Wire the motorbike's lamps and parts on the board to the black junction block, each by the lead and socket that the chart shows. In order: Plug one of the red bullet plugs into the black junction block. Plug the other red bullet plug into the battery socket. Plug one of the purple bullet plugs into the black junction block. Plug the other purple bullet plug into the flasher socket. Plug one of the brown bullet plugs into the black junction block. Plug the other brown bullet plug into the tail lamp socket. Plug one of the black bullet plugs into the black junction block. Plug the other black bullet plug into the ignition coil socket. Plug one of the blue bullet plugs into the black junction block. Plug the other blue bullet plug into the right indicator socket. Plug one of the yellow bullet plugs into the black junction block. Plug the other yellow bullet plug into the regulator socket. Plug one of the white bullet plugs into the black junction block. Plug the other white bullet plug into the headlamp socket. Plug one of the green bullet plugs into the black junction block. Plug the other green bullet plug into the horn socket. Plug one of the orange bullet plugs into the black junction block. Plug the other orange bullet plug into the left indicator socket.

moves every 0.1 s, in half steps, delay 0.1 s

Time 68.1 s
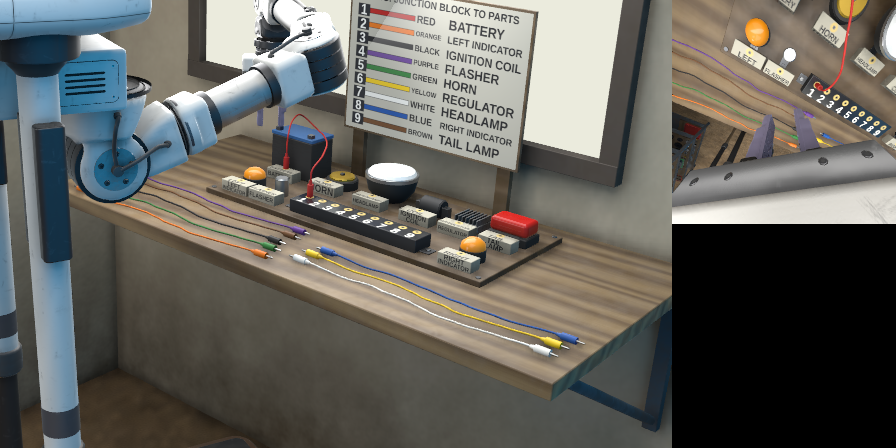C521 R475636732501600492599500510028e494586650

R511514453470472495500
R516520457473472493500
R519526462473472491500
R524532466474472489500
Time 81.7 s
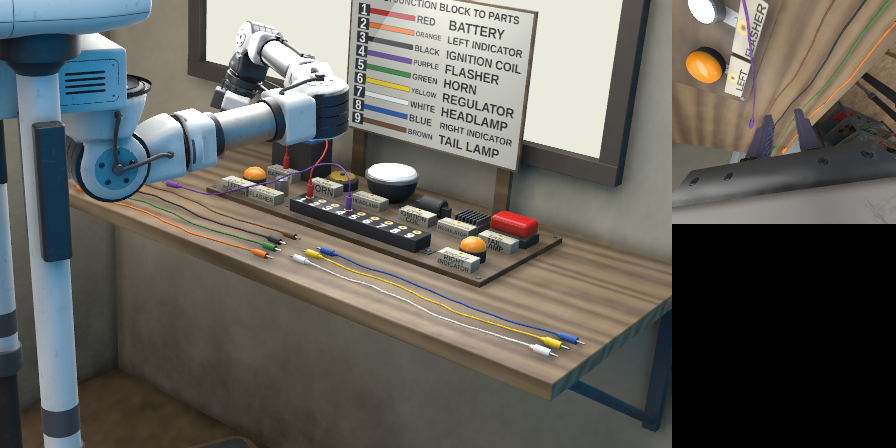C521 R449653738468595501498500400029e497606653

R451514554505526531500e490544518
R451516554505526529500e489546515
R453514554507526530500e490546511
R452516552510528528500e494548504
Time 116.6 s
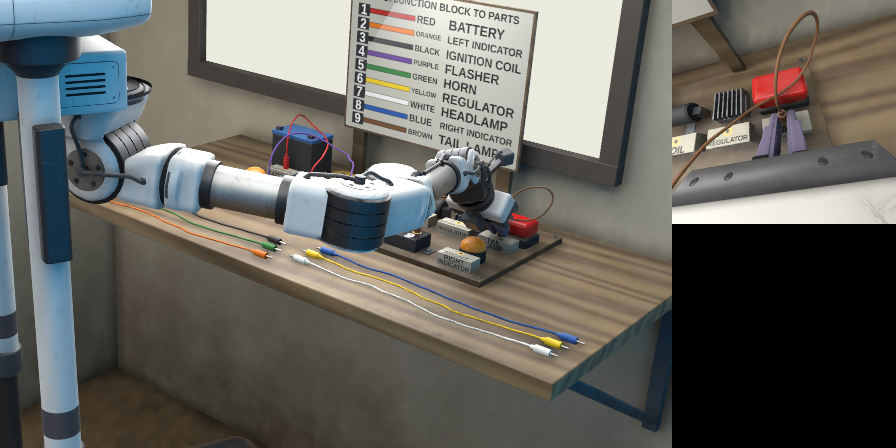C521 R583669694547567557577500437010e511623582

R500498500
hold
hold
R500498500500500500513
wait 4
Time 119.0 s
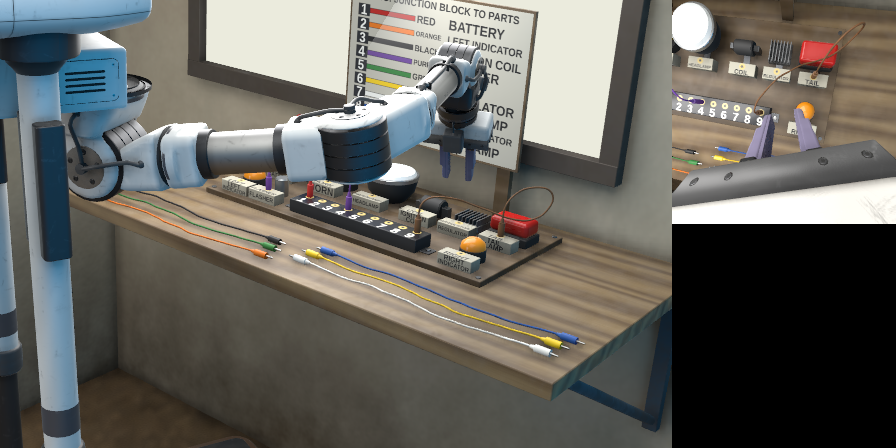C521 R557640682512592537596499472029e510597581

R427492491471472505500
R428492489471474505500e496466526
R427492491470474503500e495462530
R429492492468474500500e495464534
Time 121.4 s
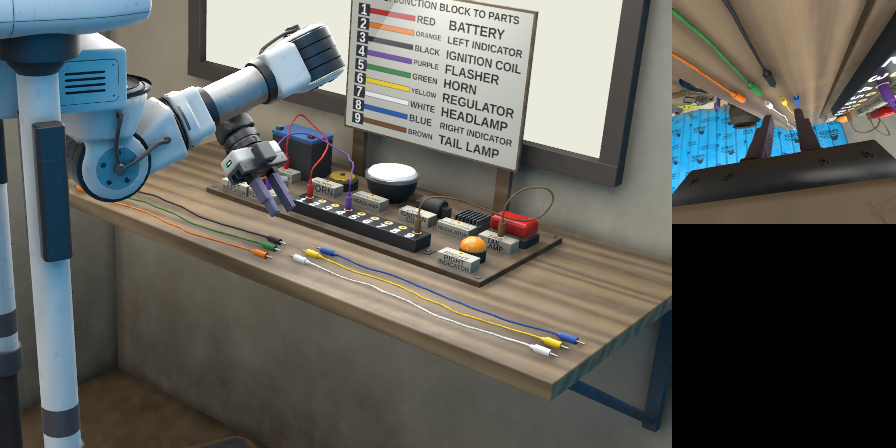C521 R483666693556566450566500575029e492586654

R492518499
hold
R500500500
hold
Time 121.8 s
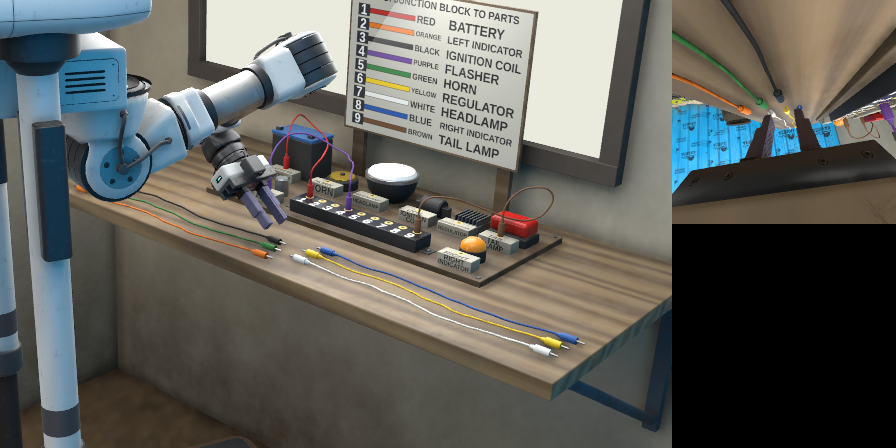C521 R481671693560563451563500578029e490590658

R500504500500500500491
R500514500
R500522500
R500528500
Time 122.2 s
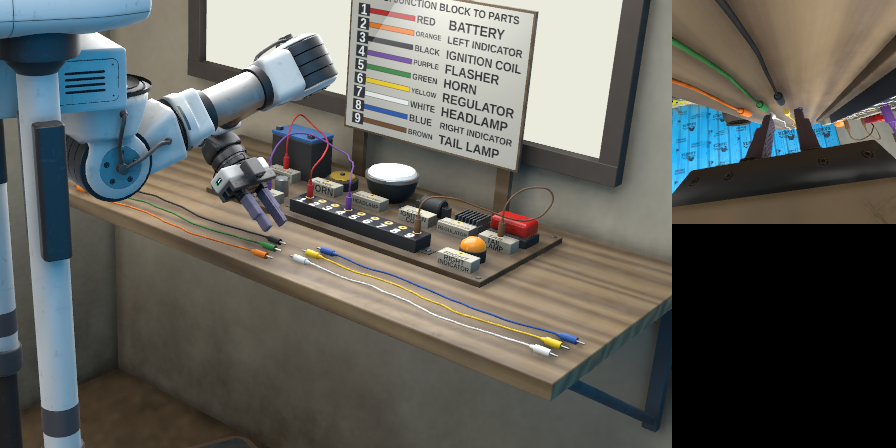C521 R481673693560563451563500578029e490591658

R500526500
R500522500
R499516502
R499510502
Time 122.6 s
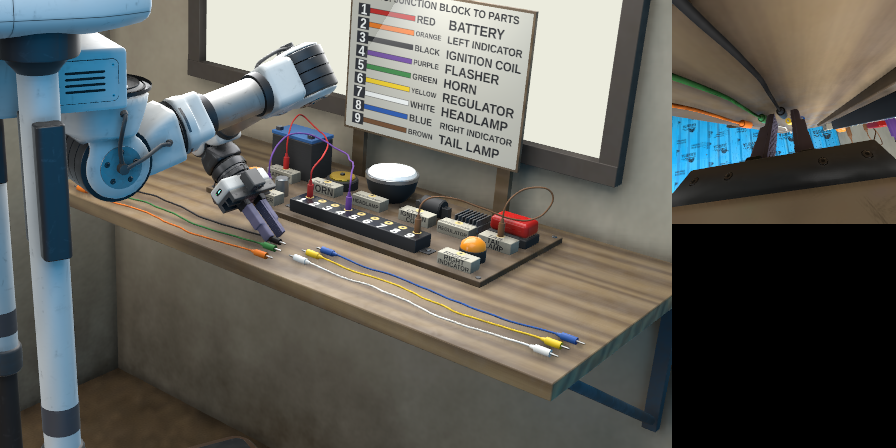C521 R481678693560563451563500578020e490594659

hold
hold
R500500500502500501480
hold
hold
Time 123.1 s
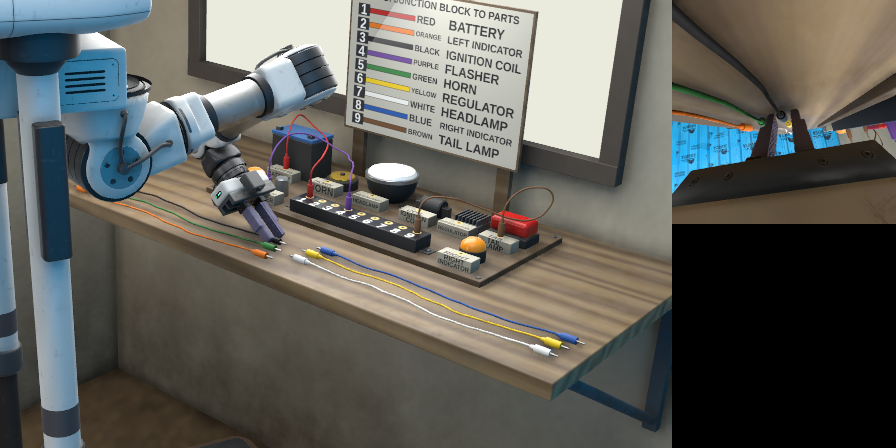C521 R481678694560564451563500578020e490595660

hold
hold
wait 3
R502490501501504503500e499486496
R502478501504508506500
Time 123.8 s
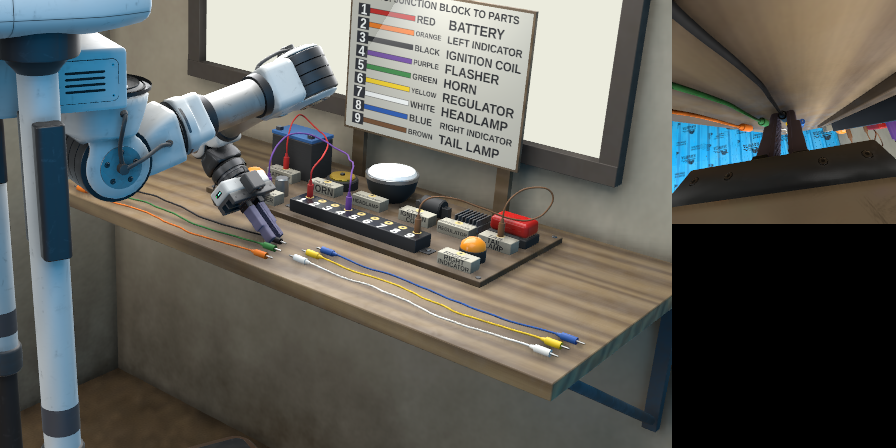C521 R481678694560564451563500578010e490595660

R504462501510516509500
R501452503514520515500
R503448505517524518500
R500452506519526519500
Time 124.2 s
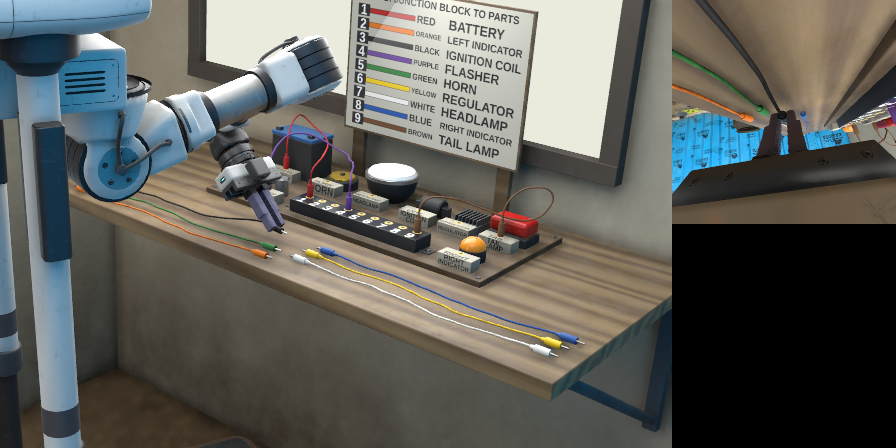C521 R481672694551570450570500571010e493590655

R500458506520528517500e521476456
R499462508522528516500e518478457
R499464508522528516500e519480454
R501466509522528516500
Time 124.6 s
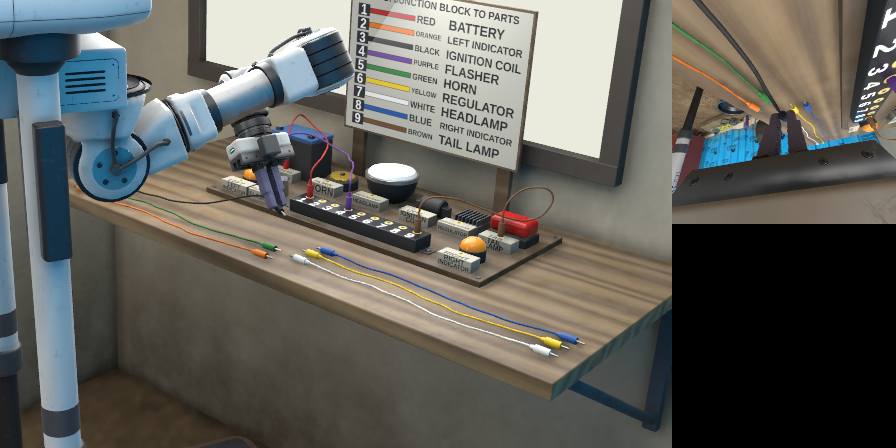C521 R481663695533582454582499557010e497585645

R505468510525528514500
R509472511525528512500
R511478512526528511500
R514482515527528509500
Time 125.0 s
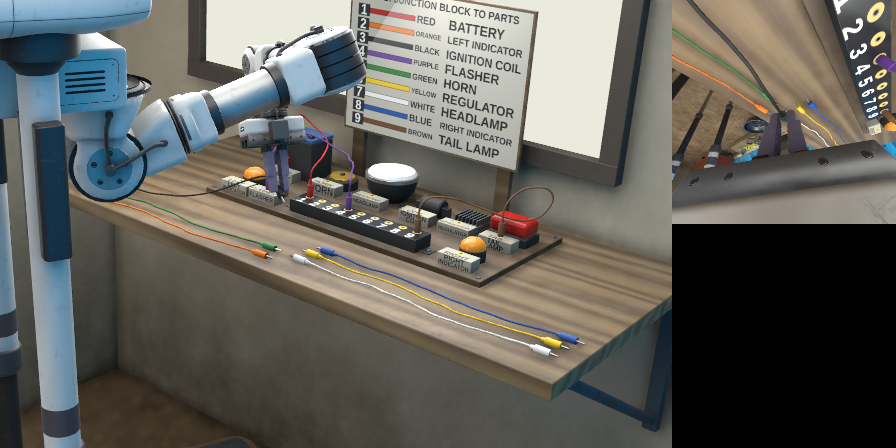C521 R482656697516592464592500540010e501583636

R517488518527528509500
R521492519527528507500e521518456
R525496521527528507500e523530455
R527500521528528505500e521528456
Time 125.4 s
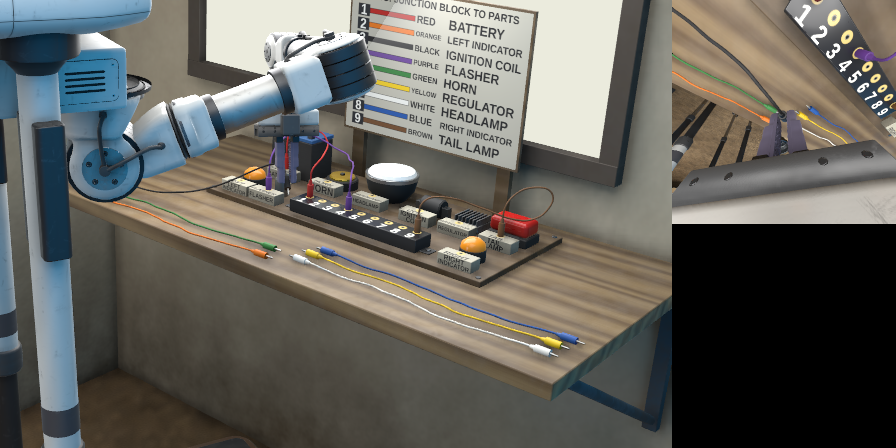C521 R485653701505598480598500521010e505584627

R527500521528528503500e516520457
R525500521529528501500
R525500521528528499500
R525500521528526499500
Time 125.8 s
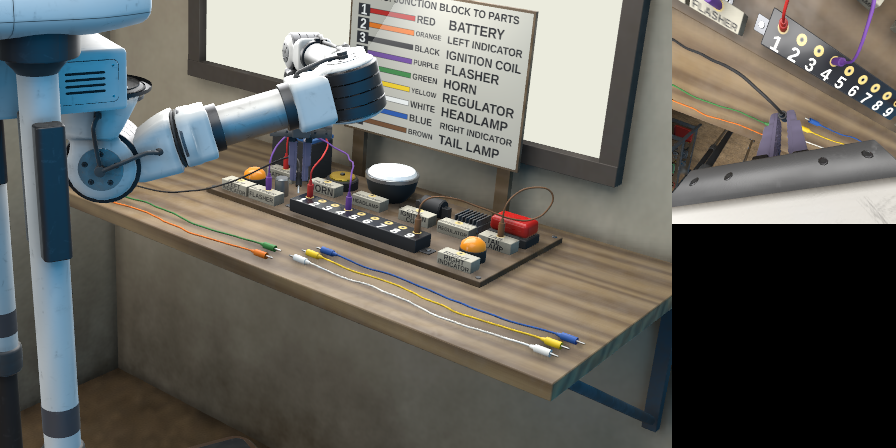C521 R491653705500600500600500501010e508589618

R522500522528526497500
R523500520528528497500
R521500519527528494500
R524502518527528494500e502496469
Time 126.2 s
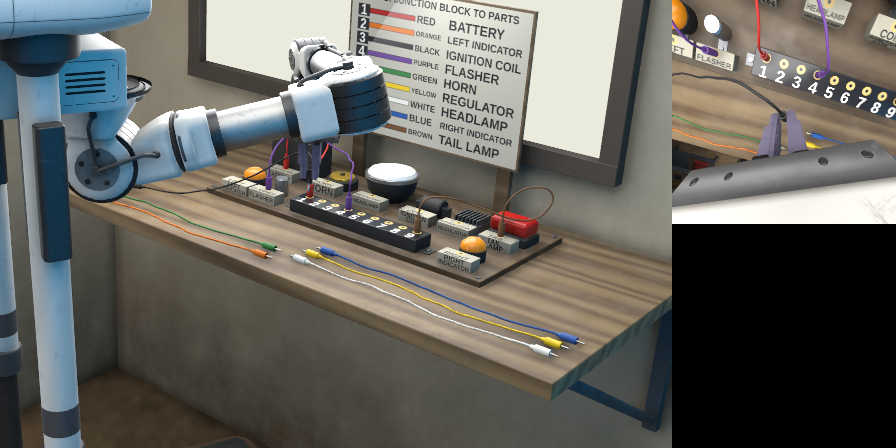C521 R495653709504598519598499481010e510591611

R521502519528528492500e500494473
R521502519526528490500
R519502521526528490500
R519502519525528487500
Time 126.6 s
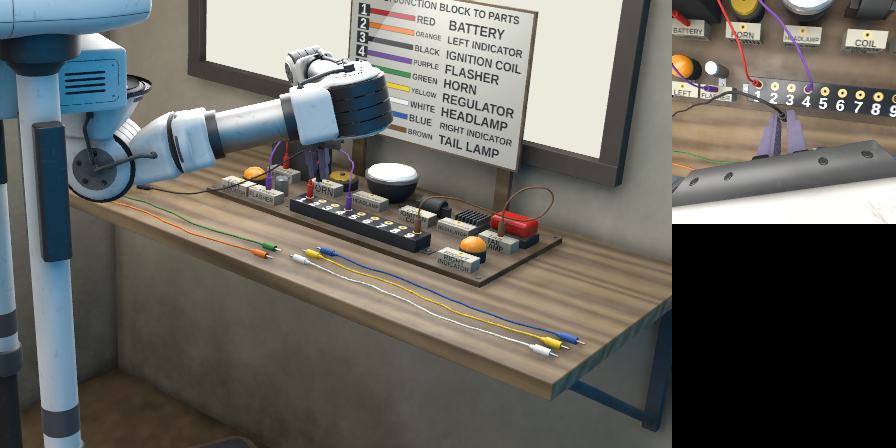C521 R500653713515592535593500462010e510590606

R519502519525528487500
R519504521524526485500
R520516523521524486500
R520528523517522487500
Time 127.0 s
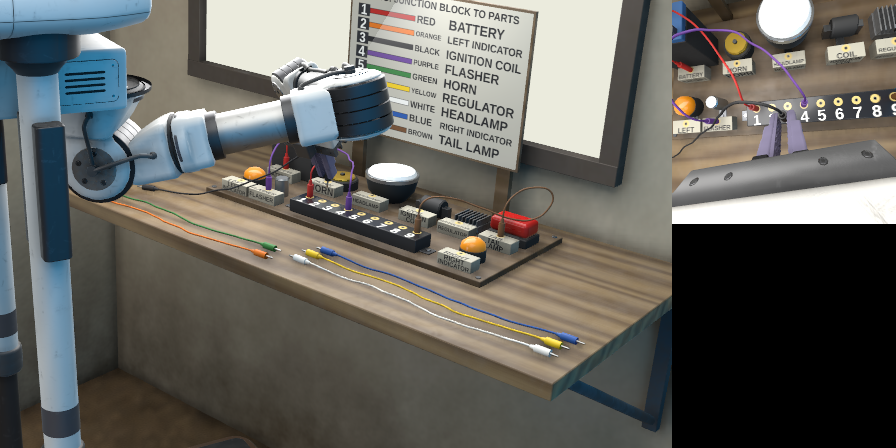C521 R504654717531583546583500445010e511591605

R517536520
R512534514503504497500e503520518
R506522506e501510509
R501508503e501504503
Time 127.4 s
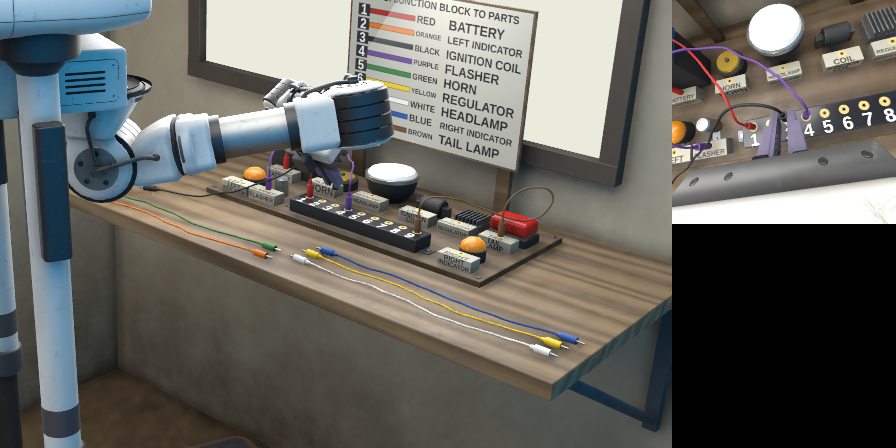C521 R507660721540577549578499437010e511596610

hold
hold
hold
hold
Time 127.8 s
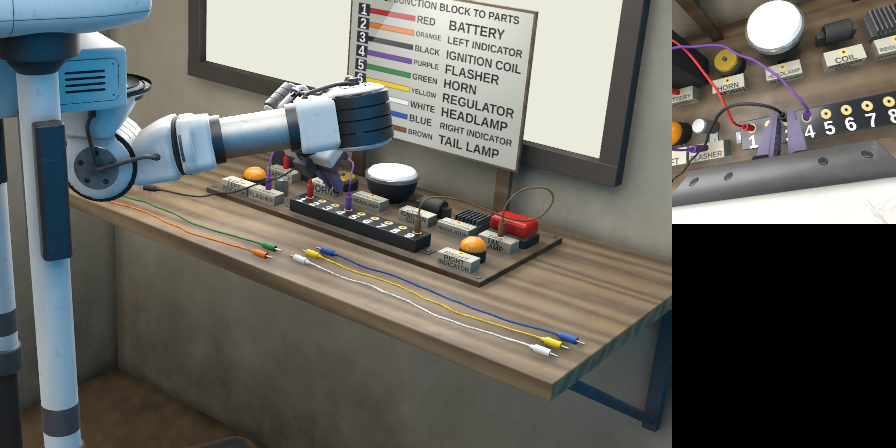C521 R507661722540577549578500437010e512597610

R500504500503500499500
R500508500
R501512498503500499500
R501512498
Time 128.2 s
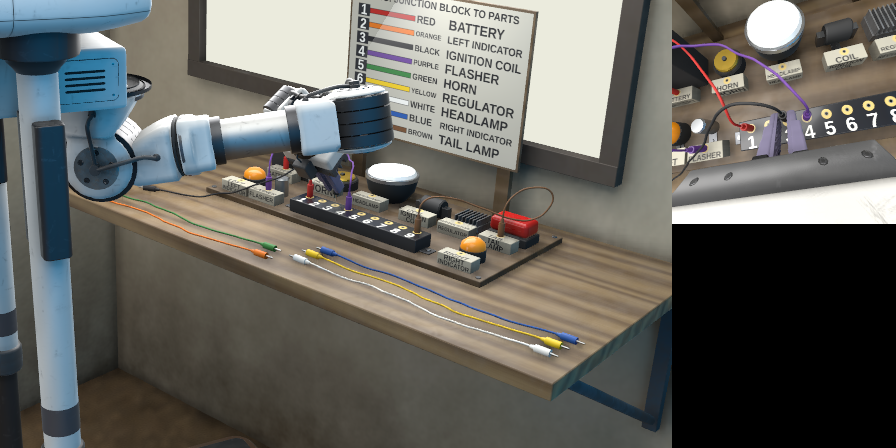C521 R507662722541576550578500437010e512597610

R498512499
R500512500
R500512500
R500512500
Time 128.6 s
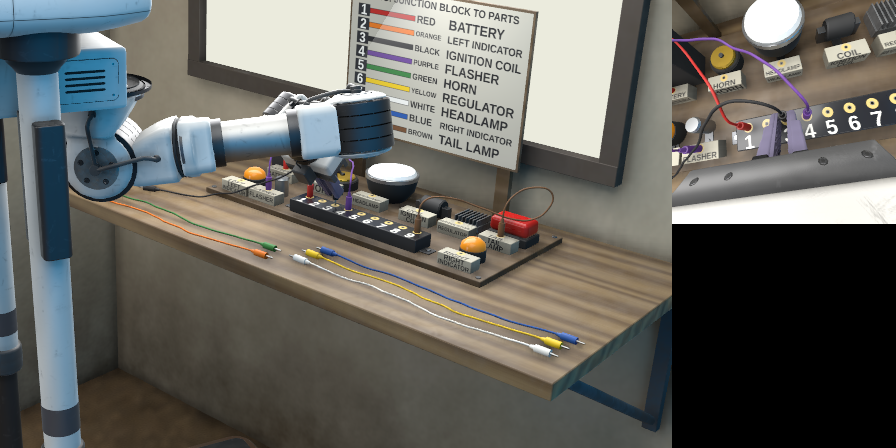C521 R507665721541576550578500437010e512599610

R500514500e499502502
R500518500
R500518500
R500518500
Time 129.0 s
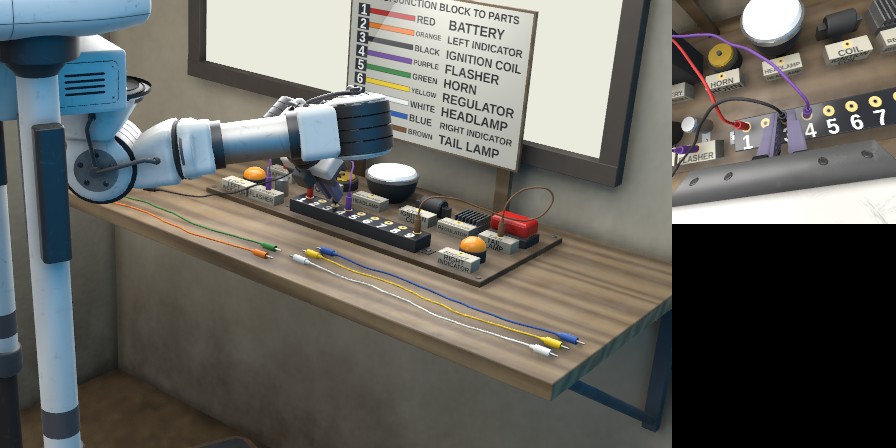C521 R507666721541576551578500437010e512600610

R502524501
R502526501
hold
hold
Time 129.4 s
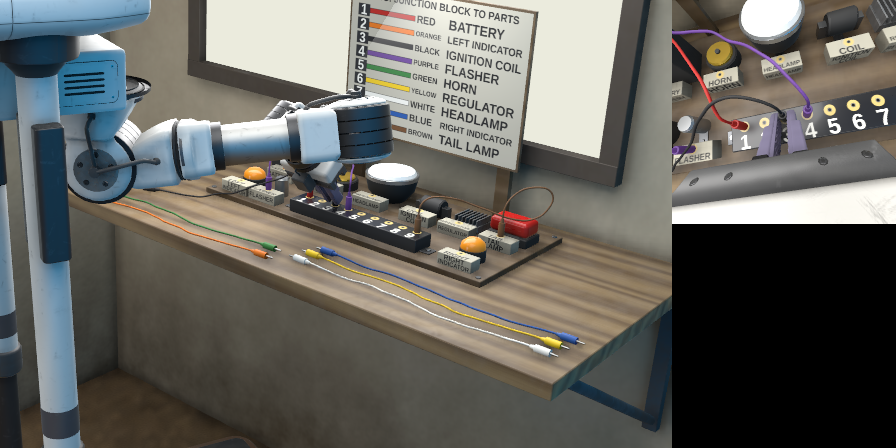C521 R507668721542575551578500437010e512601610

R500514500
R500508500
R500504500
R500498500
hold
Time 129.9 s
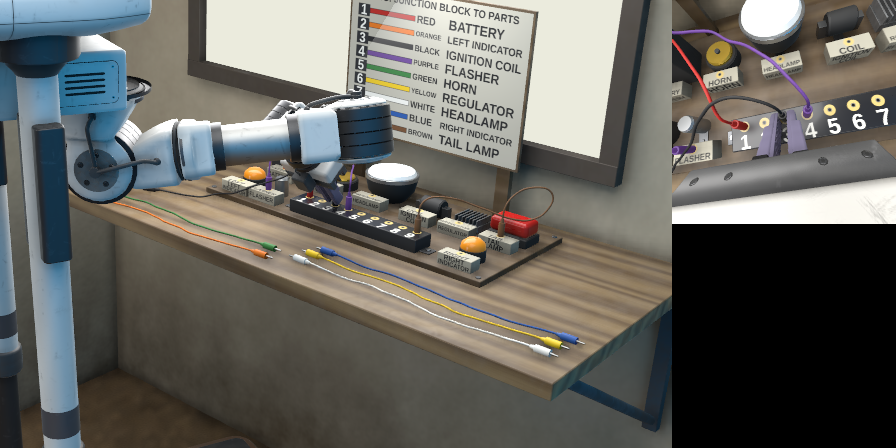C521 R507668721541576551578500437010e512601610

hold
R500498500500500500513
hold
hold
